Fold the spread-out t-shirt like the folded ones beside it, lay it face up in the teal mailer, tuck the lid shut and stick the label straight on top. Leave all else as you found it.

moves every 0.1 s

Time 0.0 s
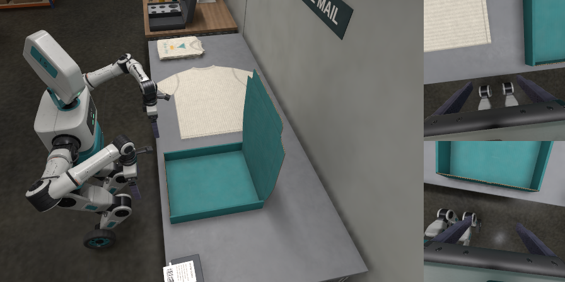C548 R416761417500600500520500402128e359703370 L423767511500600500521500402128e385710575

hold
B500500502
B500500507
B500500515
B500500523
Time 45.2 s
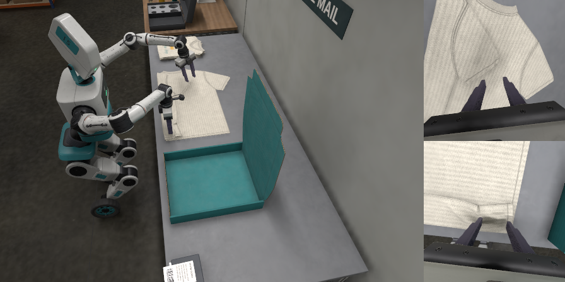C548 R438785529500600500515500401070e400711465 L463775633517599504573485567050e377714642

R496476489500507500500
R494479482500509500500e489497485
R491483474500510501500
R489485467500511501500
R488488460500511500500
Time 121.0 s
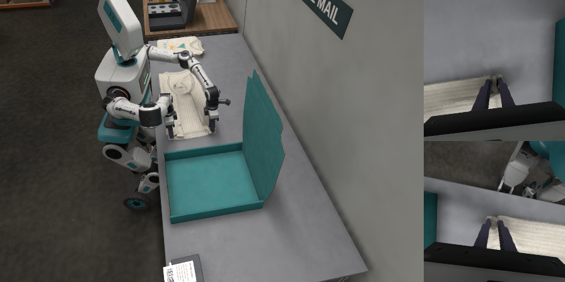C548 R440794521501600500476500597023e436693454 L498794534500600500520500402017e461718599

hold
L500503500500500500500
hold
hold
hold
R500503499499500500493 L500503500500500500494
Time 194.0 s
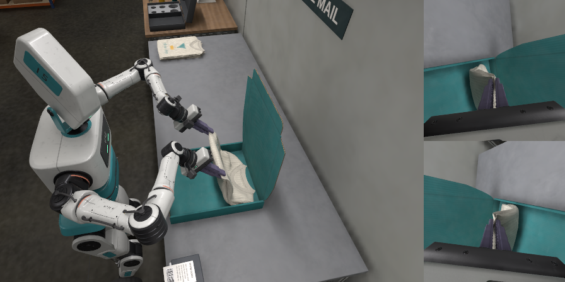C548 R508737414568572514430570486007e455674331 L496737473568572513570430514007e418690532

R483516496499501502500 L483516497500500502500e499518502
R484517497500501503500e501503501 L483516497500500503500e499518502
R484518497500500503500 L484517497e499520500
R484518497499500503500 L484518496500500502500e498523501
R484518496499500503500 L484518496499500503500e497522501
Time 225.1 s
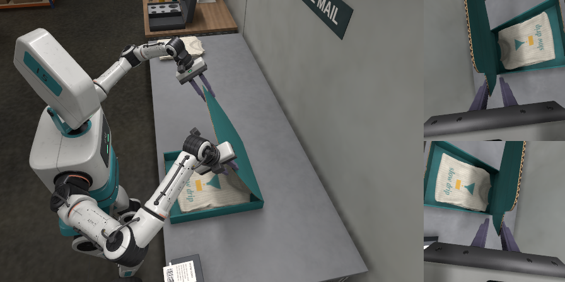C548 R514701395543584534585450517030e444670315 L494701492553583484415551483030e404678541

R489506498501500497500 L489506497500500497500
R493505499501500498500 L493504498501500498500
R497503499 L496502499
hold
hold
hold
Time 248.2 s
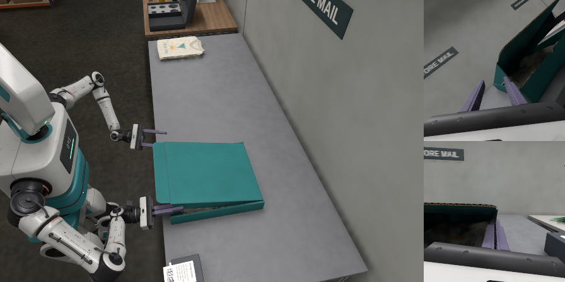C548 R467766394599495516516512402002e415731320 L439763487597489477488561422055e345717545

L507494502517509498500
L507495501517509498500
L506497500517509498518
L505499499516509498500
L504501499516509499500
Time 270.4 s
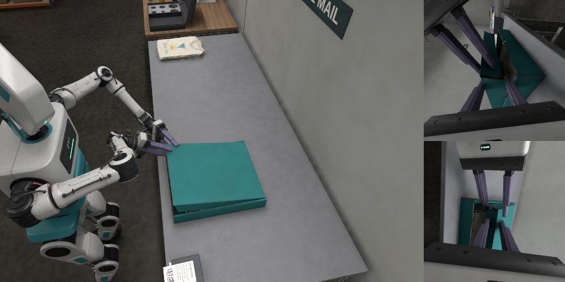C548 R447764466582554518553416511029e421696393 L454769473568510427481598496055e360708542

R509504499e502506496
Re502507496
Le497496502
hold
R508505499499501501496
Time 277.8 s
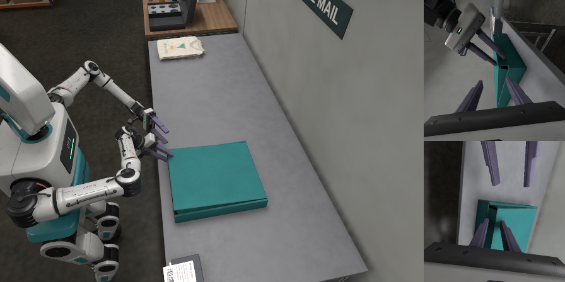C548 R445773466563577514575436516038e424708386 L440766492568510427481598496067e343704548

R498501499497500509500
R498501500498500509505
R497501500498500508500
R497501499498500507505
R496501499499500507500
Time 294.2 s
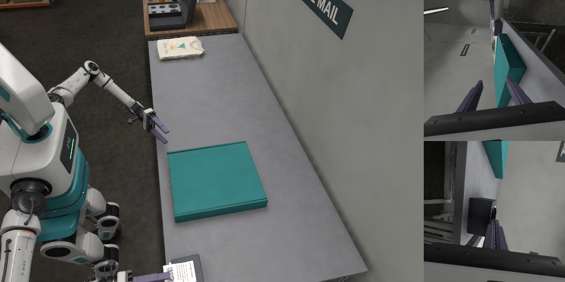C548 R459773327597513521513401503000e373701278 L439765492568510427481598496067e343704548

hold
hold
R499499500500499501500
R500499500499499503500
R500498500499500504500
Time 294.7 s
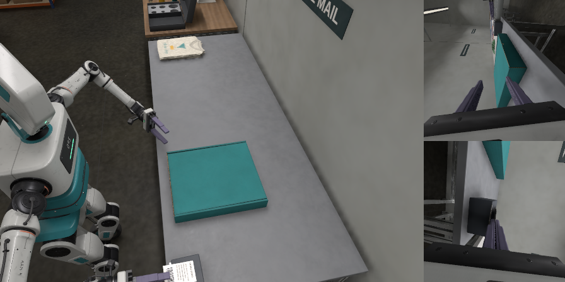C548 R459773327596516522516401504000e372700278 L439765492568510427481598496067e343704548

R501497500499500505500
R502497499499500506500
R502496501499500506500
R502496501498500506500
R501497500498500507500
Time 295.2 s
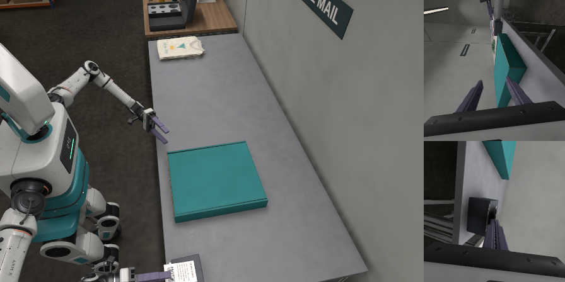C548 R460771328594528521527404506000e366695277 L439765492568510427481598496067e343704548

R502497500498500507500
R502497500498500507500
R501497500499500507500
R501496501499500506500
R501494501499500504500
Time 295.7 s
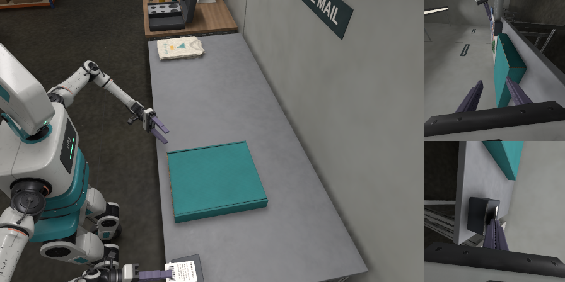C548 R460769328590540520539408509000e361691276 L439765492568510427481598496067e343704548

R501492501
R501492500
R501492500
R501493500
R501494500
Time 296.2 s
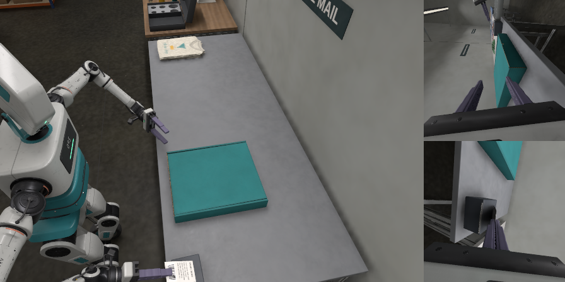C548 R461765328589540520539409509000e358689276 L439765492568510427481598496067e343704548

R501495500
R501496500
hold
hold
hold
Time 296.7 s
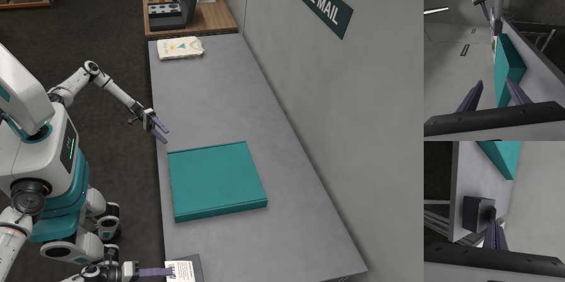C548 R461763328589540520539409509000e358688276 L439765492568510427481598496067e343704548

R501492501 L500497500500500500463
R503484502 L500495500
R504482505 L500492500
R506483509 L500491500
R510489516 L500490500
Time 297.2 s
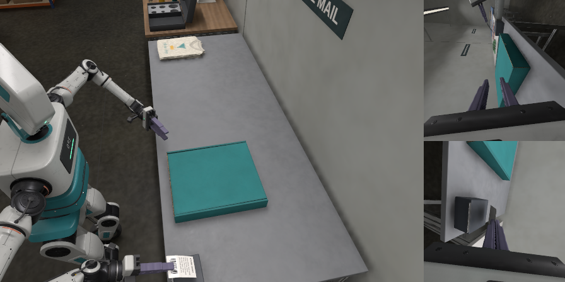C548 R464755331589540520539409509000e356686277 L439762492568510427481598496030e341702548

R513495524 L500491499
R515498533 L500491499
R515498541 L499492499
R513498547 L498493498
R512499550 L499493498
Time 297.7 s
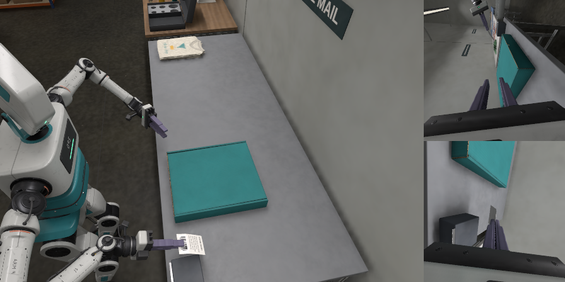C548 R471754352589540520539409509000e373697278 L439757491568510427481598496030e338701549

R510499551 L499493498
R506499551e545530522 L499494498
R501499549e542526525 L499494498
R497499545e538523528 L499494498
R493500542500500501500 L498494498
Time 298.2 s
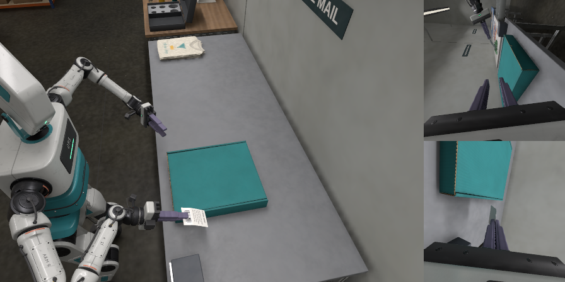C548 R473754379589541520540409509000e397714291 L438754490568510427481598496030e335700549

R491501541500500502500 L499495499
R490501541500500502500 L499495499
R490501541499500502500 L499494498
R489501540499500502500 L499494499
R488502540500500502500 L499495499
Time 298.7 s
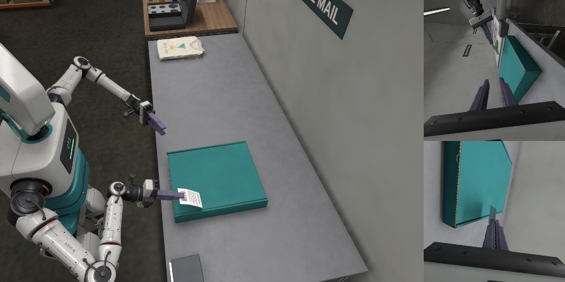C548 R467755402588544519543410510000e413725312 L438751489568510427481598496030e333699549

R487502541500500502500e520513546 L499495499
R487502542500500502500 L499495499
R486502542500500502500 L499496499
R485503540499500503500 L500496498
R485502537 L500496499
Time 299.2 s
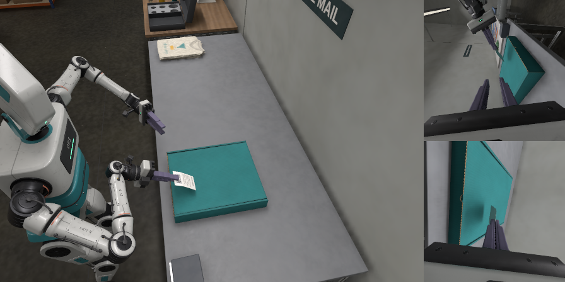C548 R459756425586548518547412511000e421732338 L438748488568510427481598496030e331698549

R486502532500500501500 L499497499
R489502524500500501500 L499498499
R492501516500500501500e501500520
R496501508 L500499500
R499500502
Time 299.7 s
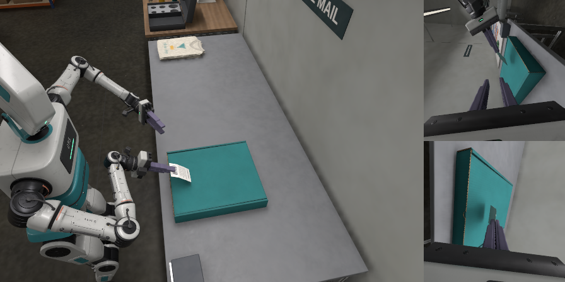C548 R455757434585549518548413511000e422734352 L437748488568510427481598496030e331698549

R500500500
hold
B501500500
B509500500
B523500500
B537500500
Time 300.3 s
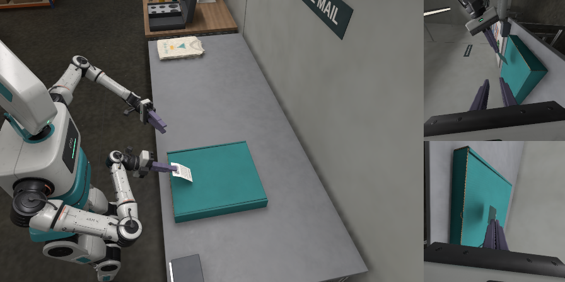C548 R459756435585549518548413510000e426734353 L441747489568510427481598496030e335698550

B548500500
B554500500
B554500500
B547500500
B535500500
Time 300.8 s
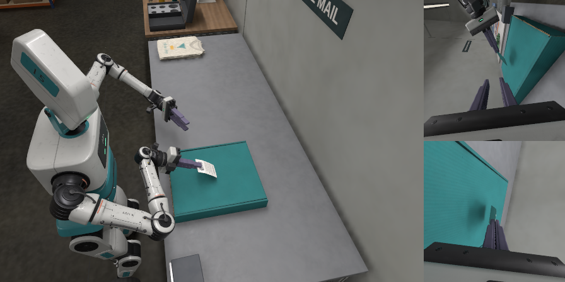C548 R487757441585550518549413511000e453734358 L469748495568510427481598496030e362698556

B520500500
hold
hold
B500500500
L502500500
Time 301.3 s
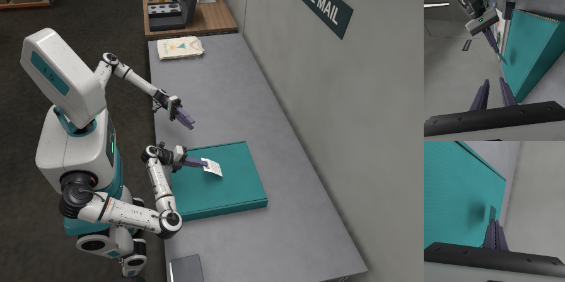C548 R491756442585549518548413510000e458734359 L473747496568510427481598496030e367698557

L508501501501499499500
L513499501503497497500
L520498502506496496500
L527499502508495496500
L533501502509493496500
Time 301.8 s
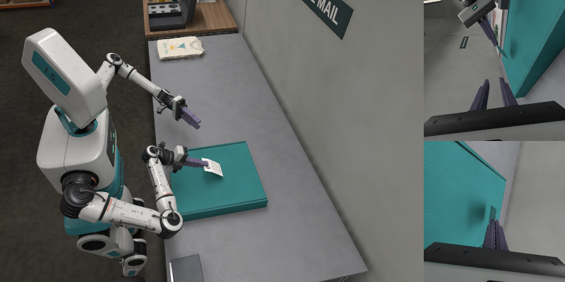C548 R492757442585550518548413511000e459734359 L483747496572512432486599503030e373698557

L538501501510492495500e523499498
L541502498512493496500e528498496
L542504495515493497500e531500494
L541508490516494499500e532501492
L538511484517496501500e534501490
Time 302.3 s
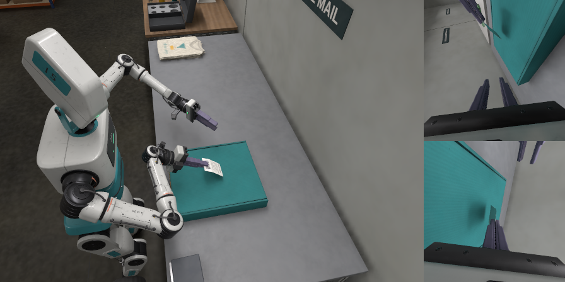C548 R492756442585549518548413511000e459734359 L505749494581522445491596526030e389698554

L534515477517499504500e536502487
L528519468518502506500e538504485
L521522459519506509500e539505479
L512525453520510513500e540504476
L504525455520513515500e541498472
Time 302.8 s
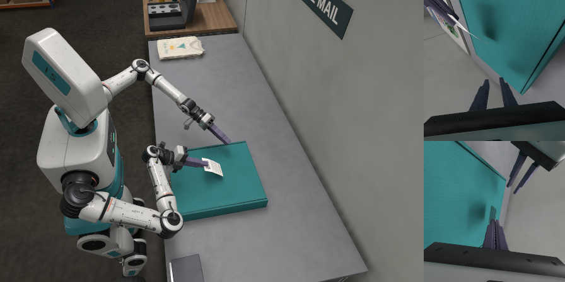C548 R492756442585550518548413511000e459734359 L519760474571551452483579558030e410700543

L499522463520513515500e537494471
L495518472519512516500
L493512483519510516500
L492506492519508515500
L491501499519506514500
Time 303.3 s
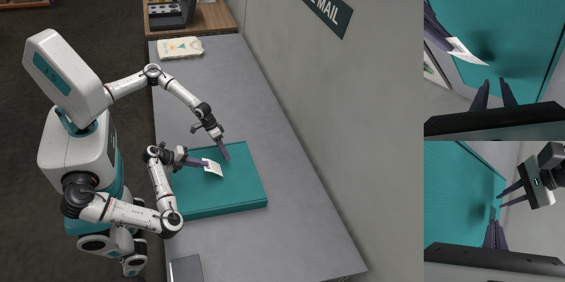C548 R492757442585550518548413511000e459734359 L516769461541584464479547586030e428694526

L491496503518505513500
L491492505517504512500
L490490505515502511500e514487473
L490488505513501510500e511489476
L491487504512501508500e509490478
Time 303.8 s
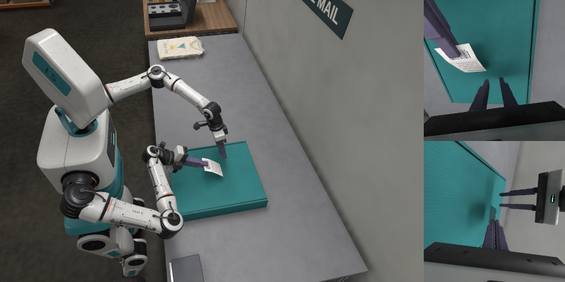C548 R492756442585549518548413510000e459734359 L511764463519598490478514597030e437686512

L492487503510501507500e506492482
L493490502507501506500
L495493501505501504500
L497496501
L499498501
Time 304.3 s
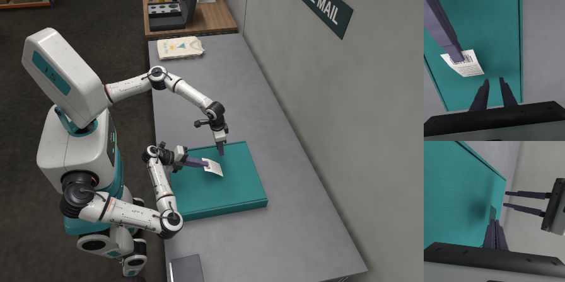C548 R492757442585550518548413510000e459734359 L508759464511599502480500598030e439682505

hold
L500500500
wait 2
R502501501
R505501501
R507502502
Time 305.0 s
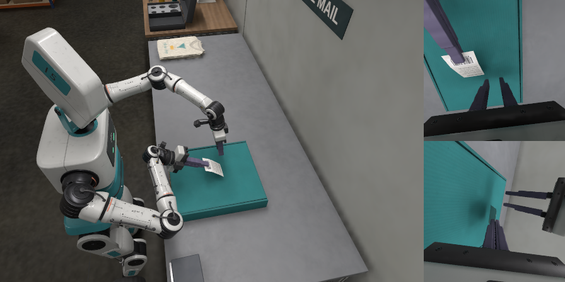C548 R493757442585550518548413511000e459734359 L507759464511599502480500598030e439682505

R509504502500501500500
R509506502
R507508502500501500500
R504509502
R501510501
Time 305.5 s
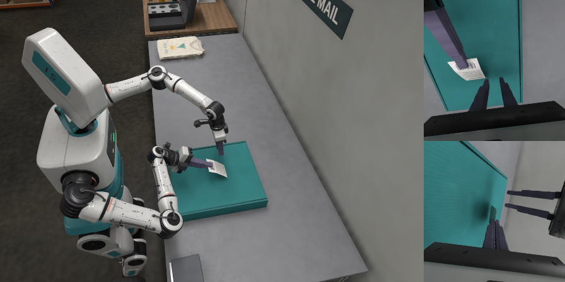C548 R497760443585550517549413510000e458735360 L507759464511599502480500598030e439682505

R499510500
R497511499
R494511499
R493510499
R493509499
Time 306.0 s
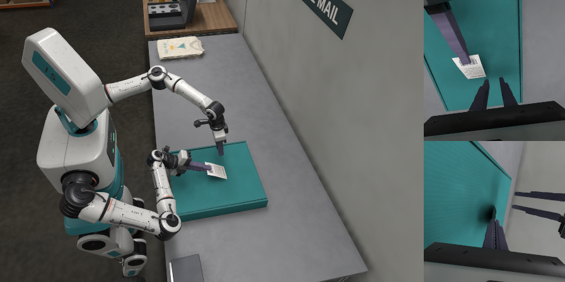C548 R495766443585549517548413510000e456738359 L507759464511599502480500598030e439682505

R494510499
R495510499
R496511499
R497511499
R498509499
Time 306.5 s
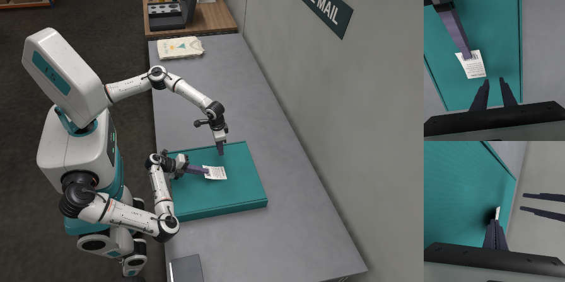C548 R492772442585549517549413510000e454740359 L507759464511599502480500598030e439682505

R499507499
R499505500
hold
hold
hold
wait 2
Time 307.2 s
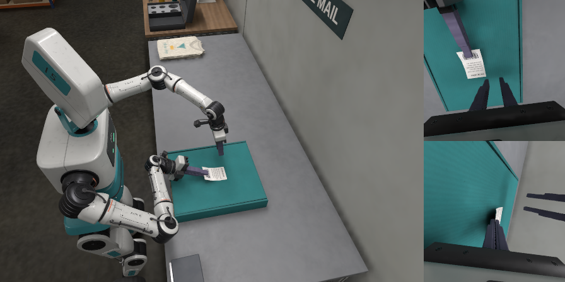C548 R492774442585550516549413510000e454741358 L507759464511599502480500598030e439682505

hold
R500499501
hold
R500500501
hold
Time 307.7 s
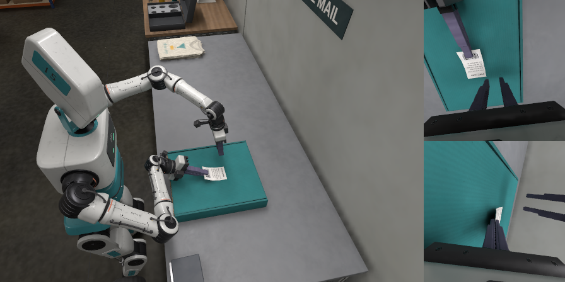C548 R492774442585550516549413510000e454741359 L507759464511599502480500598030e439682505

hold
L501503496500500501500
L502506491
L502510485500501502500
L504513482500501503500
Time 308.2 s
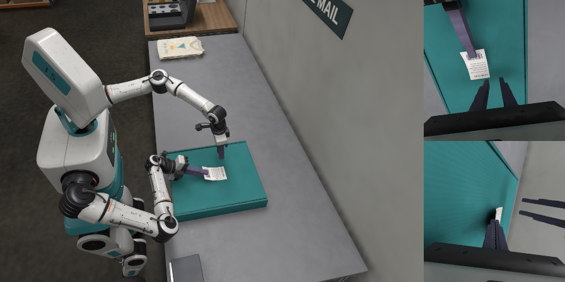C548 R492774442585550517549413510000e454741359 L508762459508600502480500598030e441684501

L504515480500500503500
L504516480500500502500
L503517480
L503517480
L503518483
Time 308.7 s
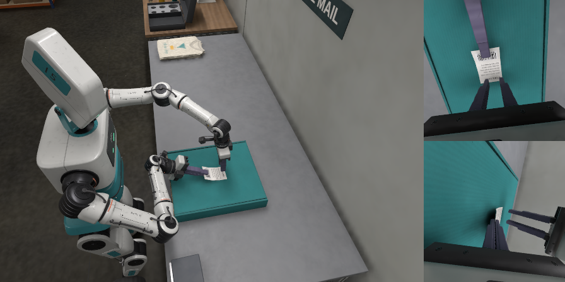C548 R492774442585550517549413510000e454741359 L510771448505600502480499598030e444691488

L502519488
L501516494
L500512498
L501506500
hold
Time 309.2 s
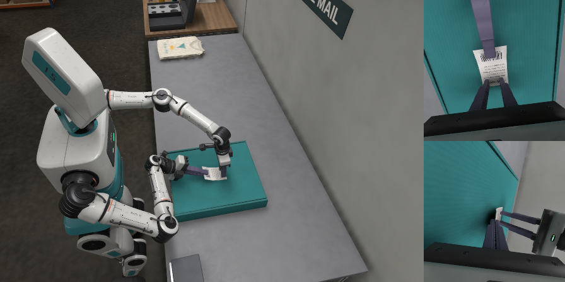C548 R492774442585550517549413510000e454741359 L511778446505600502480499598030e444696483

L500500500
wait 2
L500501500
L500502500
L500503500
L500504500
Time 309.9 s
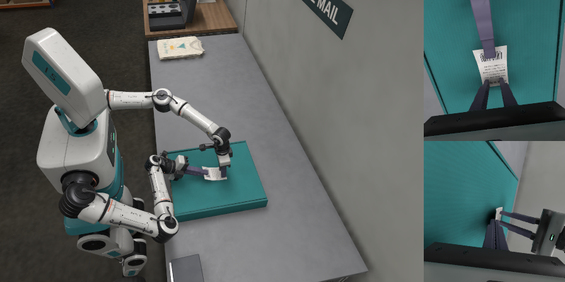C548 R492774442585550517549413510000e454741359 L510779446505600502480499598030e444696484

L500505500
L500506500
L500507500
hold
hold
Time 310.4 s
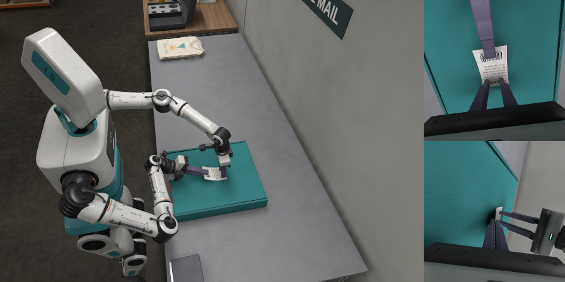C548 R492774442585549517548413510000e454741358 L510779446505600501480500598030e444697483

R500500500500500501513
hold
R501499500
hold
R500498500
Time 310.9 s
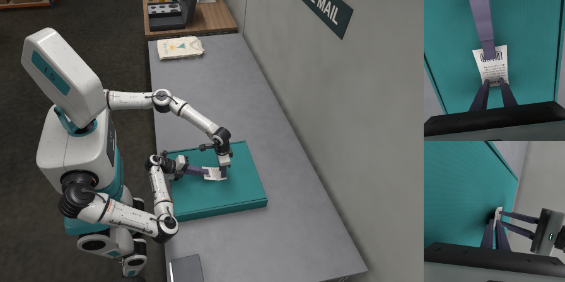C548 R492774442585550517549413509013e454741358 L510779446505600501480500598030e444697483

hold
hold
hold
hold
R502501500
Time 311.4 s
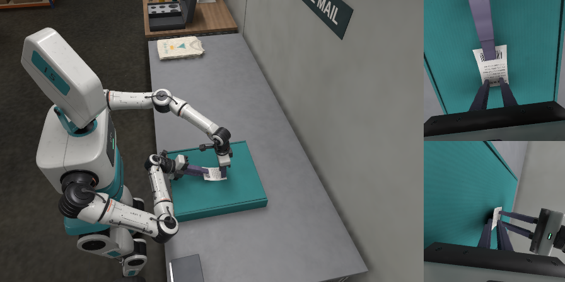C548 R492773442585550517549413510013e454741358 L510779446505600501480500598030e444697483

R503501500
hold
R501501500
hold
hold
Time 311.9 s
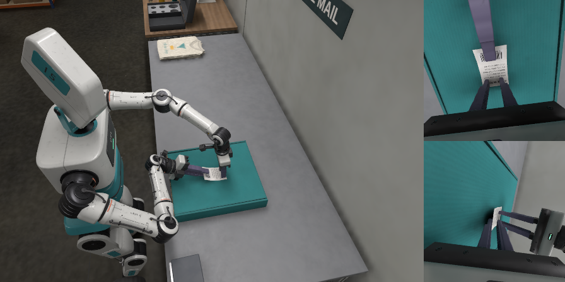C548 R492773442585550517549413510013e454741358 L510779446505600501480500598030e444697483

R497499499
R493496498500500500503
R488494497e501499503
R485492497500500500516e502499503
R485490496500498500500
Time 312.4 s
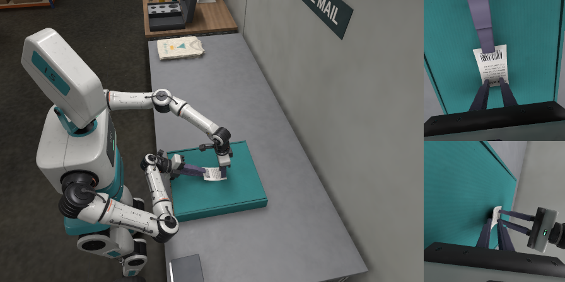C548 R487771441585550517549413510028e454741359 L510779446505600501480500598030e444697483

R487490494500496501500
R493493488499494501500
R498494482499491501500
R501495476500489501500
R503496472500489502510
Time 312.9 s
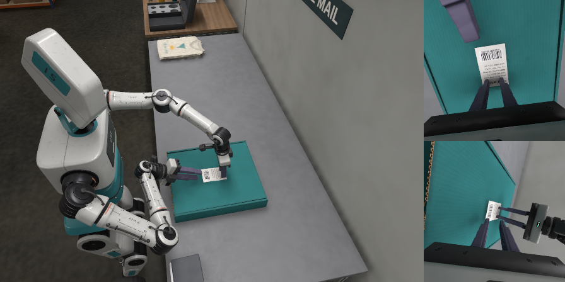C548 R483766433581551529548414517029e455736344 L510779446505600501480500598030e444697483

R505496471499490502500
R506496473499490501500
R506496476499489501500
R505497477499489502500e482469453
R506496477499489502500e478467455
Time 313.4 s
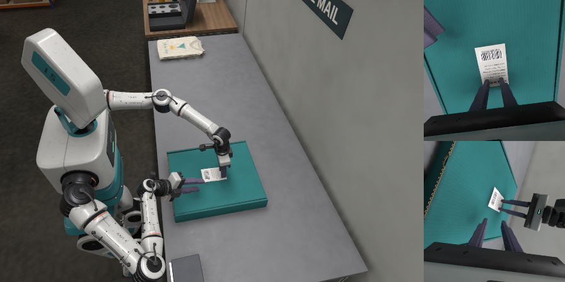C548 R485763419572554543546416528039e448722315 L510779446505600501480500598030e444697483

R507496478499489502500e475469460
R507497478499489502500e472471463
R508497478499489501500e471474469
R508497480500490501500e473478476
R508498483500492501500
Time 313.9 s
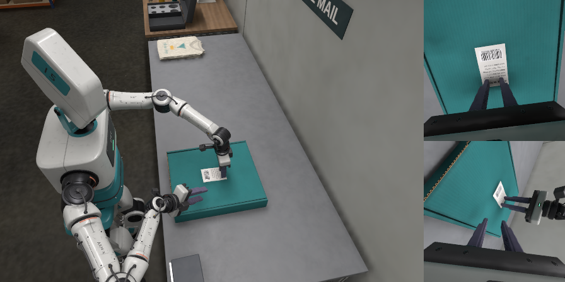C548 R489761406561556556541417539039e433707297 L510779446505600501480500598030e444697483

R506498488499494501500
R505499492499496501500
R503500496500498501500
hold
hold
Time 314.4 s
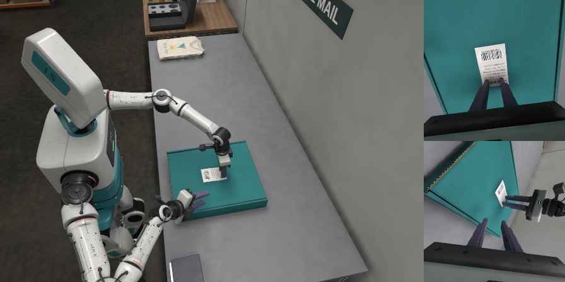C548 R491760402556557560539418542039e428703293 L510779446505600501480500598030e444697483

hold
L500505500500500501500
L500503500500500502500
L500499500500500502500
L499496500499500502500
L498494500499500502500
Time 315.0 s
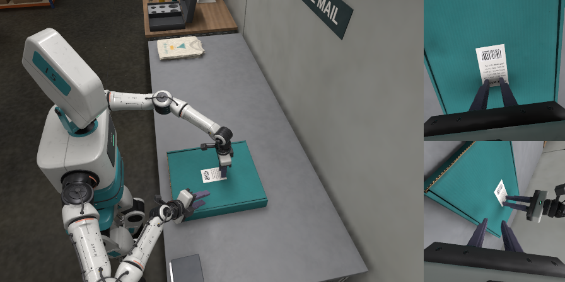C548 R491761402556557560539418542039e428703293 L510778446502600500481500598030e444698482

L496493500500500501500
L492495498
L488497498
L487498497
L488499497
